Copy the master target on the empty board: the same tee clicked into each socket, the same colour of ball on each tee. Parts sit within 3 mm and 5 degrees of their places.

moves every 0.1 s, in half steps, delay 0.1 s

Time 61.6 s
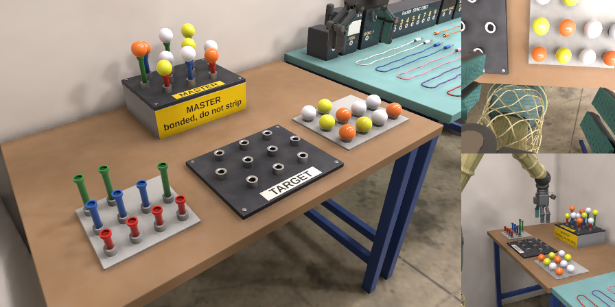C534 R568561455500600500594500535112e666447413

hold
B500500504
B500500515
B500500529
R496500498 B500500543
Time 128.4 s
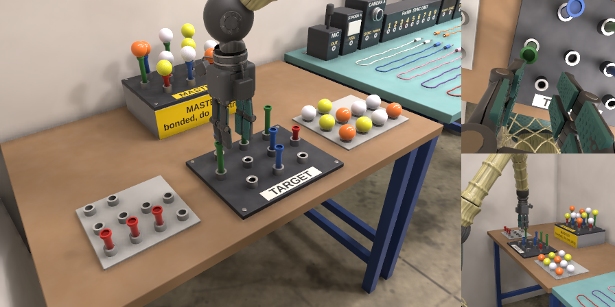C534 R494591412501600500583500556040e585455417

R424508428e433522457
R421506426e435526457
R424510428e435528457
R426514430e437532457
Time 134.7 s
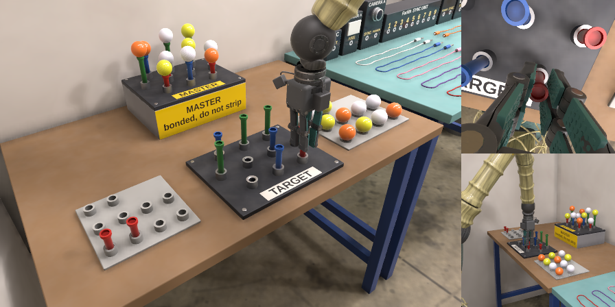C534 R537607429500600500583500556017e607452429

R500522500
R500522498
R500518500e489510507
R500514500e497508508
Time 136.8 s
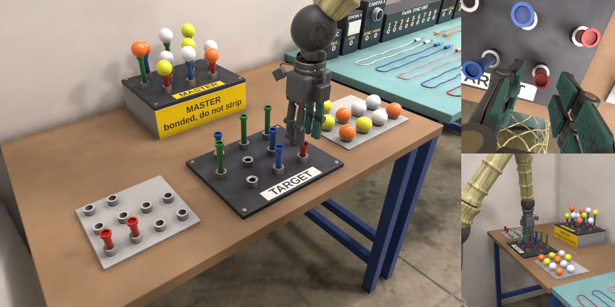C534 R535600429499600500583500556039e613449428

R417482445e441502472
R415496443e428510472
R415502443e424514470
R413504443e422518470
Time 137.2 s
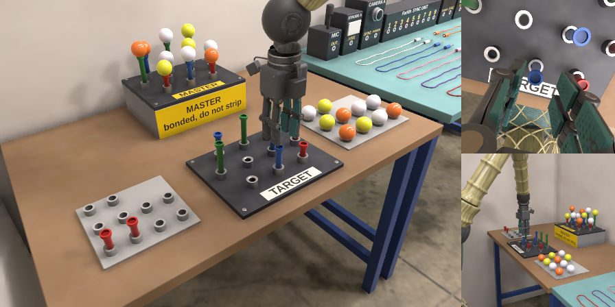C534 R519594418500600500583500556039e603449422

R411508439e422520470
R411508439e424524468
R411506441e426524466
R413506441e428526468
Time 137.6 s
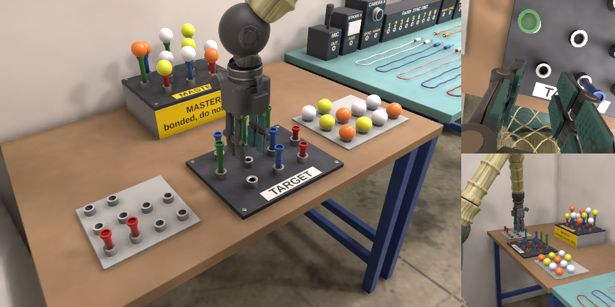C534 R500595406501600500583499556039e586453415

R413506441e430528466
R411508441e432532463
R413508443e434534463
R413506443e436536463
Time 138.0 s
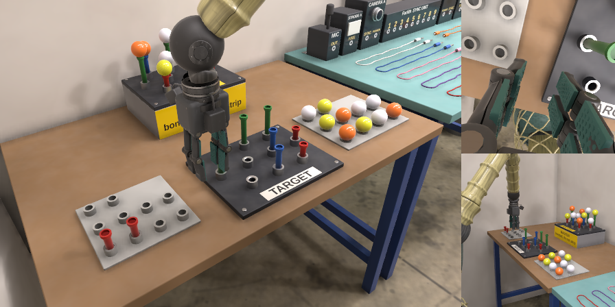C534 R481597394501600500583499556039e570459408

R413508443e438538463
R415508443e440542462
R424510448
R433512455
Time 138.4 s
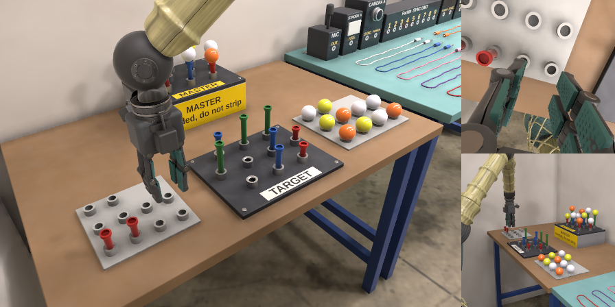C534 R462598382501600500583499556039e556468400

R446514464
R459516474
R476514485
R489512493
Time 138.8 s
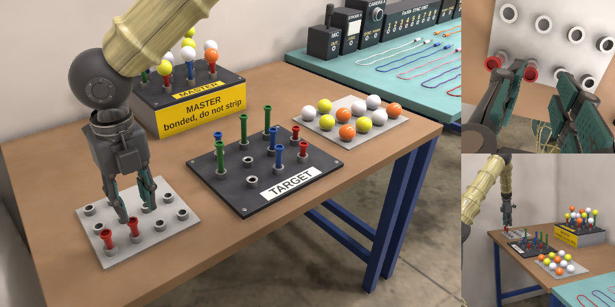C534 R449601374500600500583500556039e547475393

R496506498
hold
hold
hold
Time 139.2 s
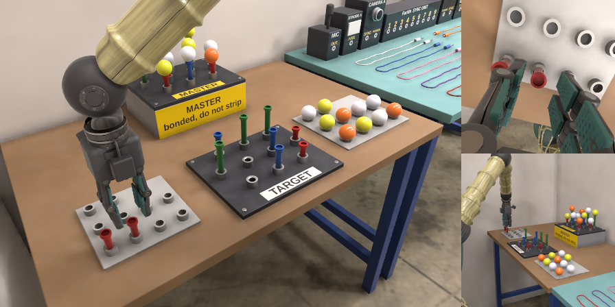C534 R448603373500600500583500556039e545477392

hold
R500512500
R500524500
R500534500
R500534500
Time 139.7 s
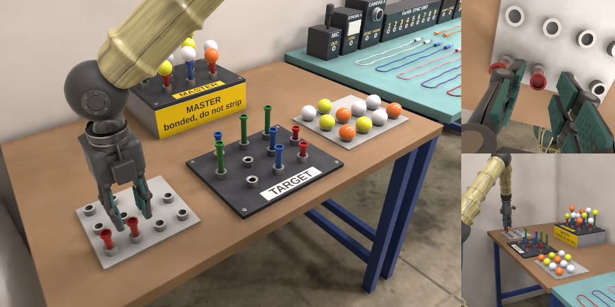C534 R448606373500600500583500556039e544478392

R502528498e489516507
R502516500e493510509
R500506500e496504502
Re498502498
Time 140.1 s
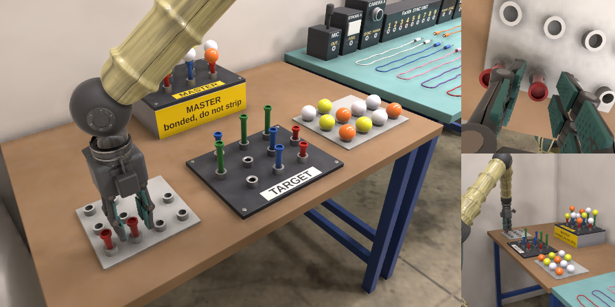C534 R448612373500600500583500556039e542481393

hold
R500500500500500500461
hold
hold
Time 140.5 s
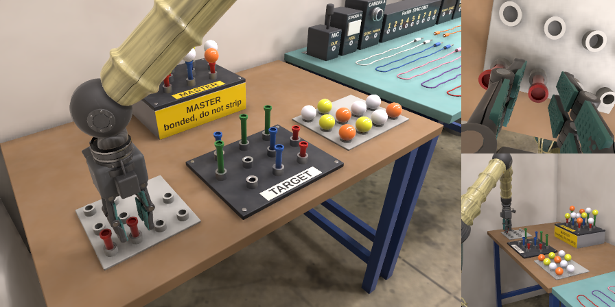C534 R448612373500600500583500556039e542481393

hold
hold
hold
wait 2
R500484500
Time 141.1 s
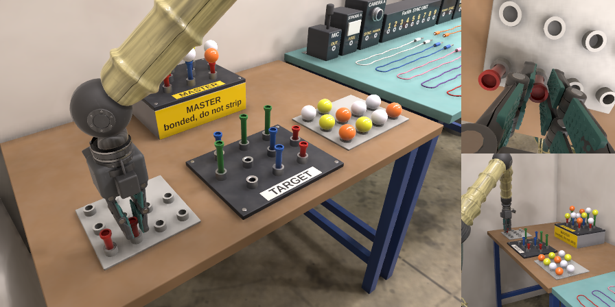C534 R448612373500600500583500556017e542481393

R502466500
R504442504
R511426511
R532428531
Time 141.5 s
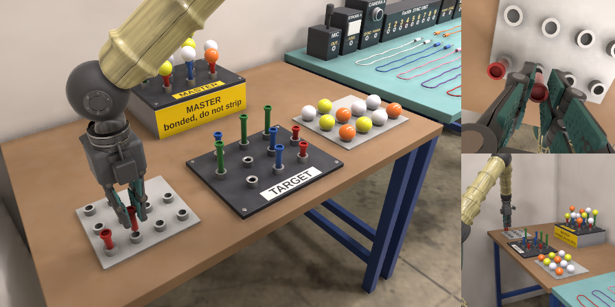C534 R449603373500600500583500556017e545477393

R552440551e559454542
R564456565
R570466573
R572474572
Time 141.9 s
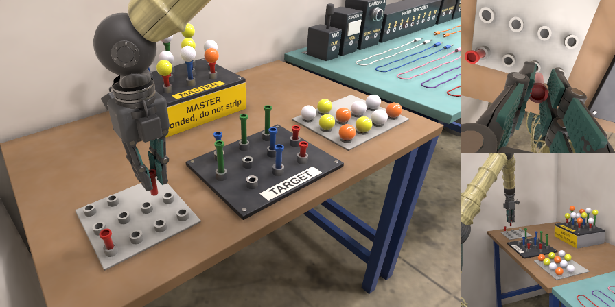C534 R460591385499600500583501556017e557467400

R572476572e566468551
R572478572
R573480574
R572480572
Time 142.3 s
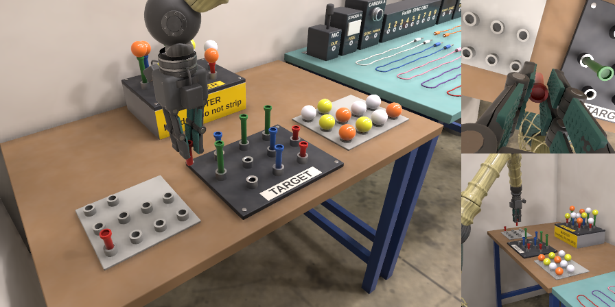C534 R476586400499600500583501556017e572459410

R572478572e572480546
R573482574e572484548
R573492576e567488545
R568514569e553496540
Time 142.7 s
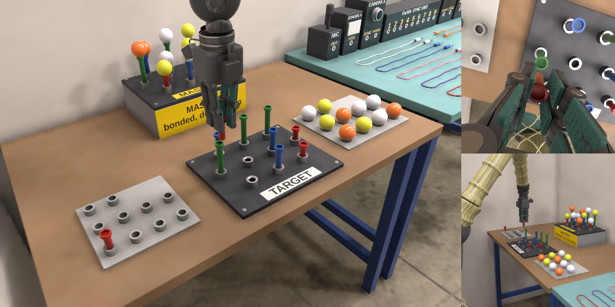C534 R492582416499600500583501556017e588454419

R559536560e534506534
R541558542e505516526
R521568524e482522518
R509564509
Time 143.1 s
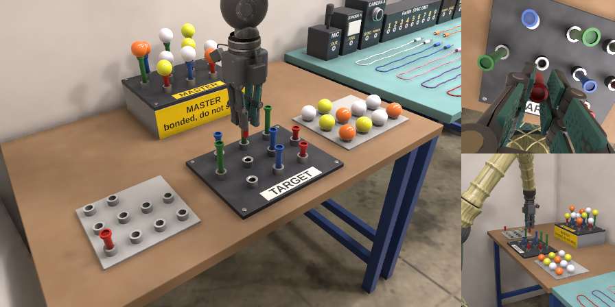C534 R503591427500600500583500556017e596455427

R502550502
R500532500
R500520500
R500510498
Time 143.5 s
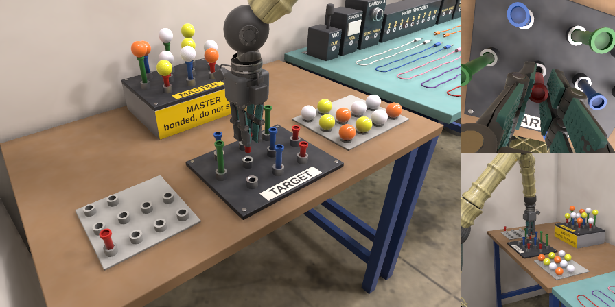C534 R504601428500600500583500556017e591459428

hold
hold
hold
R498510498
R498522498
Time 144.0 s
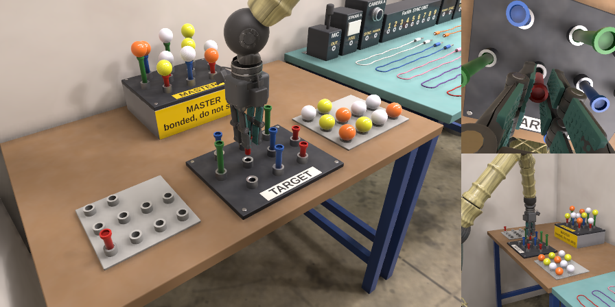C534 R504602427500600500583500556017e590459428

R500530500
R500530500
R502530500e485516508
R500530500
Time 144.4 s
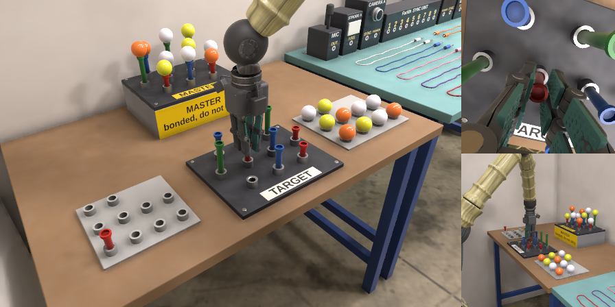C534 R504607427500600500583500556017e586461429

R500526500
R500520500
R500518500
R500512500
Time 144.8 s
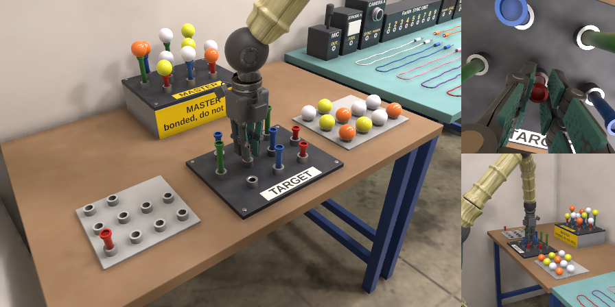C534 R504610427500600500583500556017e585463430

R500504500
R500496500
R500494500
hold
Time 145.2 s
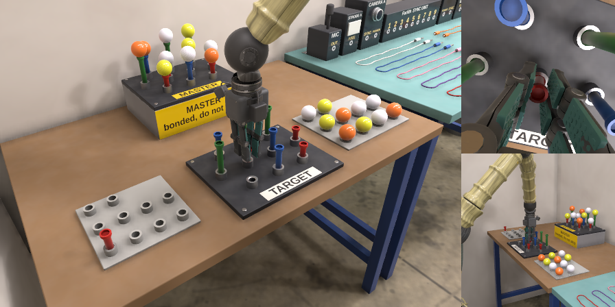C534 R504610427500600500583500556017e585463429

hold
R500496498500500500511
R500500498500500500522
hold
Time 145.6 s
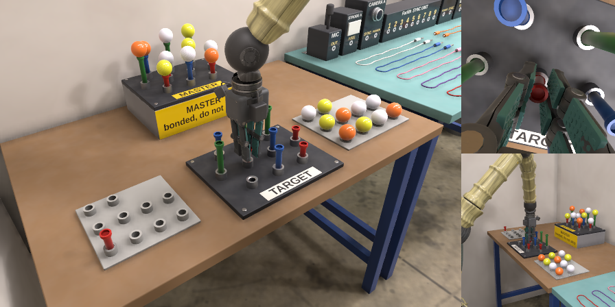C534 R504610427500600500583501556017e585463429

R500502500
hold
R500498500
R500484500
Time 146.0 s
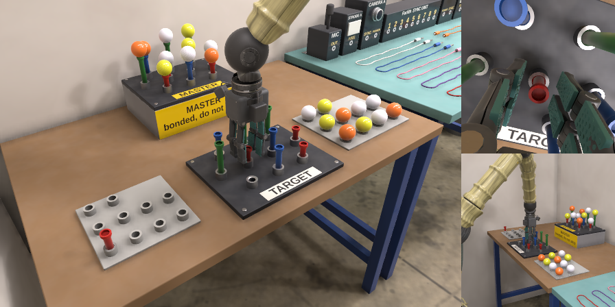C534 R504610427500600500583500556039e585463429

R500466498
R498438496e534476496
R491418491e539472492
R473418473e522474479
